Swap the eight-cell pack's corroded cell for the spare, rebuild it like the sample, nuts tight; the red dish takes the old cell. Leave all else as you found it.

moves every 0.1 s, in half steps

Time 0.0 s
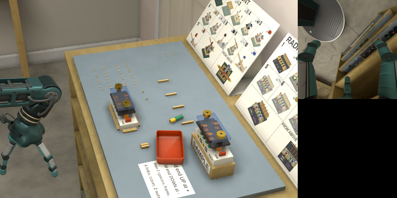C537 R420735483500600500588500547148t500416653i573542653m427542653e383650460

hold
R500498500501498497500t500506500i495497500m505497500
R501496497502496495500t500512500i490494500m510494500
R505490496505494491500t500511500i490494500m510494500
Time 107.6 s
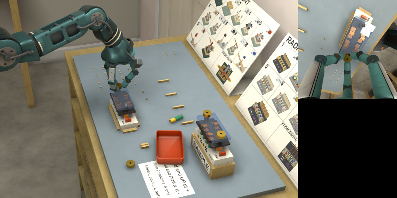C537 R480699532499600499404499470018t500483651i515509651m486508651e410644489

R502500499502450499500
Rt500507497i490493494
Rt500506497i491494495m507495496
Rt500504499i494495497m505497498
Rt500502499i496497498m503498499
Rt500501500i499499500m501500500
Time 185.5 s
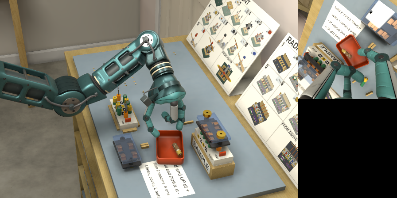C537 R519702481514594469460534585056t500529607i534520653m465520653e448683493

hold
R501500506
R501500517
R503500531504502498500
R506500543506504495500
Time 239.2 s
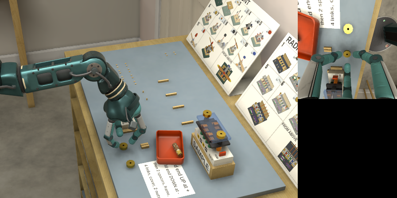C537 R486711483500600500401500516032t500475652i521512652m479512652e404652472

R502514499t500503499i496498499m504498499
R501516497t500508497i491495496m509495496
R499518498t500499501i501501501m499500501
R500516500
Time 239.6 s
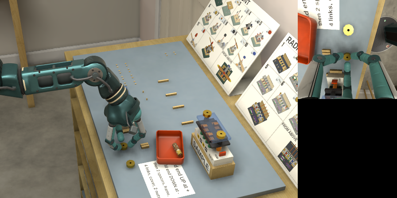C537 R486715482500600500401500517025t500478651i518510651m482510651e404652472

R500512500t500495502
R500506500
hold
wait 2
Rt500506500i495497500m504497500
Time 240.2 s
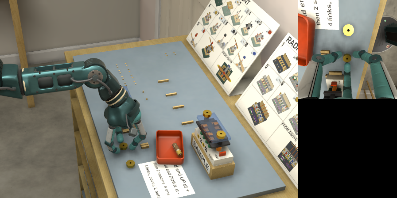C537 R486716482500600500401500516033t500475653i521512653m479512653e404652472

Rt500511500i491495500
Rt500505500i495497500m505497500
Rt500505500i495497500m505497500
Rt500500499i499500500m502499500
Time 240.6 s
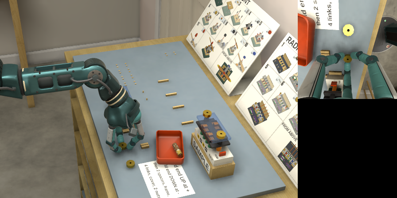C537 R486716482500600500401500516021t500482653i516509653m483510653e404652472

Rt500505498i494497497m504498498
Rt500508496i490494494m508495495
Rt500510496i488493493m511494494
hold
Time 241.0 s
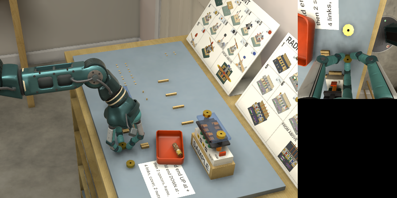C537 R486716482500600500401500516018t500484652i515508652m484509652e404652472

hold
hold
R500498500m511493494
R501492502
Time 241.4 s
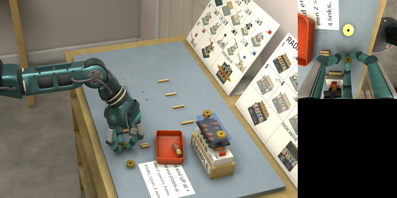C537 R486715482500600500401500517017t500484652i514508652m484509652e404652472

R501486502
R500478504500498500500
R499468507500496500500
R497456517500494500500
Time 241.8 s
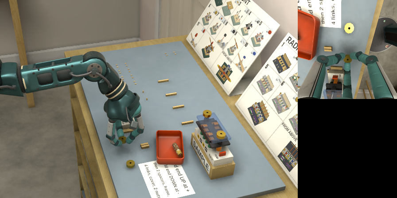C537 R486710484500600500401500515017t500484652i514508652m484509652e404652472

R495446533500490500500
R492442552501482502500
R492442569501476502500
R489448584500472500500
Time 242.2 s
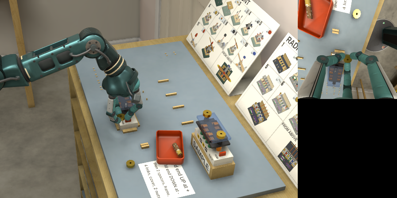C537 R484697496500600500400500500017t500484652i514508652m484509652e405651474

R487458593500470500500
R485470599501468502500
R486478601501466502500
R487484598500466500500
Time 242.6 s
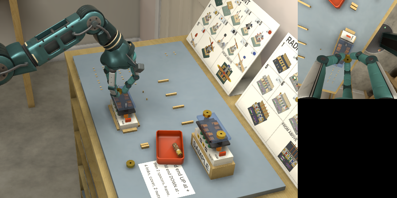C537 R481691517500600500403500476017t500484652i514508652m484509652e408650481

R487490589502470499500
R489494573502476499500
R493498553501482502500
R495498533501488502500
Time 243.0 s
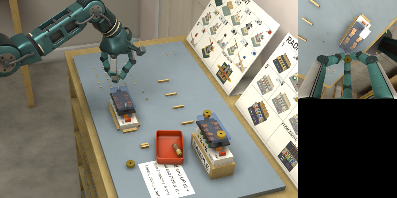C537 R479690532499600500408499460017t500484652i514508652m484509652e410647487

R499500513
R499500503
R499500498502500499500
hold
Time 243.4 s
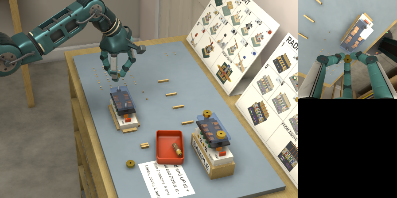C537 R479690532500600500409500459017t500484652i514508652m484509652e410647488

hold
R503502501
R502504499
R504508498i490494495
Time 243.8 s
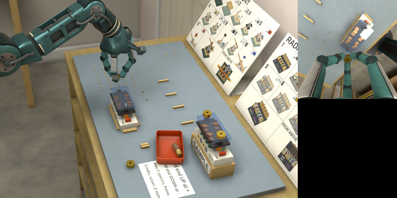C537 R479691532500600500409500459017t500484652i514508652m484509652e410647488

R505512498500498500500
R505514498
R505516496
R503516497
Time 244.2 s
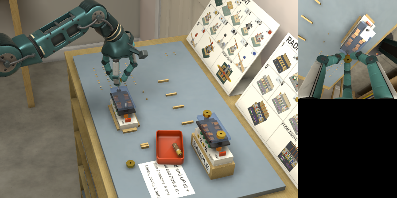C537 R481694532500600500409500458018t500484652i514508652m484509652e411647487

R504514498499498498500
R502512499
R502510499500500500500
R500510500
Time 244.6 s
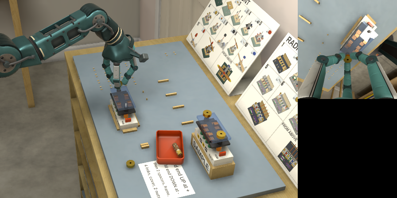C537 R481697531500600500409500458017t500484652i514508652m484509652e411647487

R500508500
R500508500
R500506500
hold
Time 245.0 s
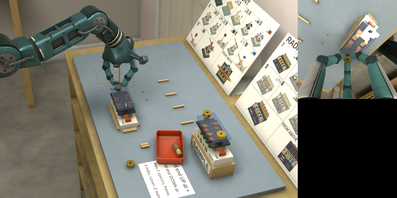C537 R481698532500600500409500458018t500484652i514508652m484509652e410647487

hold
hold
R500500500500506500500t500510495i488493494m514491492
R500500500500518500500i487493494m514491492
R497500499498554501500m514491492
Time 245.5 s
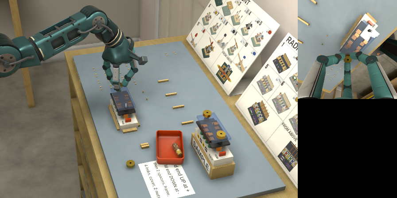C537 R481698532500600500407500463017t500485652i514508652m484509652e410647487

R497500499498590501500m514491492
R498500501500608500500i487493493m514491492
R498500501500612500500i487493493m514491492
R499500503499614498500
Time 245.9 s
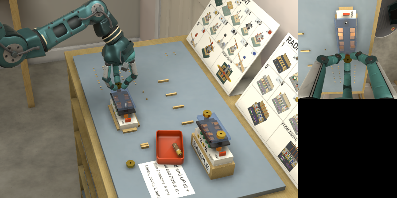C537 R480698531499600500406499535017t500484652i514508652m484509652e414644495

R499500503499614498500
R499500503500612500500
R499500503501612502500
R499500503501612502500
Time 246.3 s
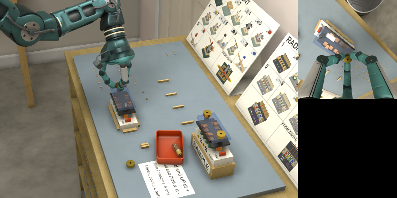C537 R480699531500600500463500593017t500484652i514508652m484509652e424633505

R501500502500604500500
R501500502498566501500
R500500500501526502500
hold
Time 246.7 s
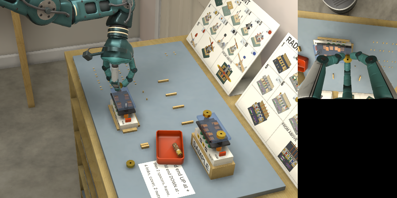C537 R480699531500600499513501599017t500484652i514508652m484509652e433623509

hold
Rt500508497i490495495m511493494
R501500502500498500500t500503499i497498498m504498498
R501500502500494500500t500499500i501500500m499500500
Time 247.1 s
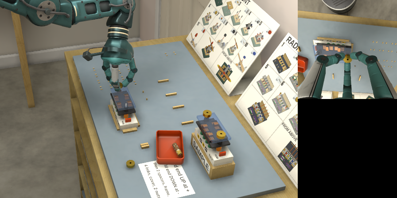C537 R480698531500600500512500599019t500484653i515509653m483510652e433623509

R500500500500482500500t500499500
R499500503500446500500t500498500i501501500m499501500
R499502503500410500500i502501500m498501500
R498502501500392500500t500495499i505503500m495503500
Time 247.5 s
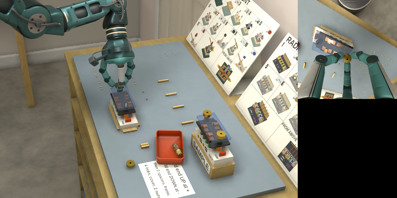C537 R480699532500600500465500594024t500481653i517510653m482511652e426631506

R499500498500388500500t500494499m496502500
R499500498500388500500m498501500
R499500498500388500500t500498500
R499500498500388500500
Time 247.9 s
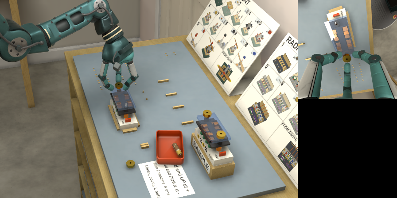C537 R480699532499600500407500537032t500475652i521512653m479512652e415642497

R499500498500388500500
R499500498502388499500
R501500497502396499500
R502500499501434497500
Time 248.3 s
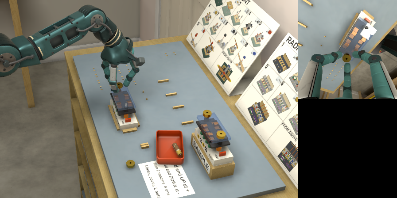C537 R480699531500600500408500462032t500475652i521512653m479512652e410647488

hold
R500500500500496500500
hold
hold
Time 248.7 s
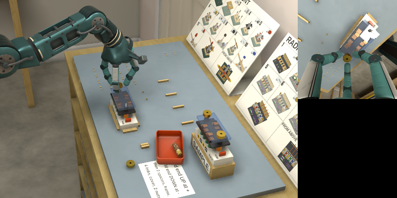C537 R480698532501600500410500457032t500475652i521512653m479512652e410648487

R500500500500502500500t500502500i497498499m502499500
R500500500500504500500t500507500i495497499m507496500
R500500500500506500500t500511501i495497500m509495500
R500500500500516500500t500506500i496498500m504498500
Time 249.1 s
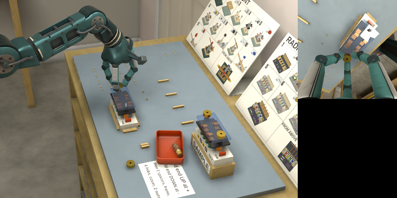C537 R480698532501600500408501461021t500482653i517510652m484509653e410648487

R498502501499552503500t500499500i496498500m502499500
R497502499499590503500t500503499i499499500m503498499
R500502500500608500500t500509497i495497497m508496496
R501500502499612498500t500514495i491495495m512493494
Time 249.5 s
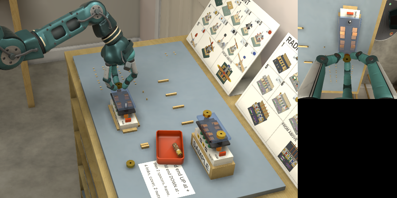C537 R480699532500600500403500525018t500482653i515508652m485509653e412645492

R501500502500614500500t500515493i488493493m515491492
R500500500500614500500
R500500500498612501500t500513494
R501500502498612501500m514491492
